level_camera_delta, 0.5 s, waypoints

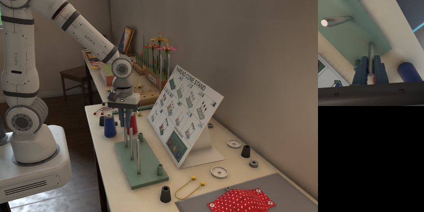R -125 453 833, 0 100 0, -98 0 19, 11. Base. Camera 576, 0 41 91, 100 -1 0

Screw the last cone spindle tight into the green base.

R500500498500619500489 B500500500
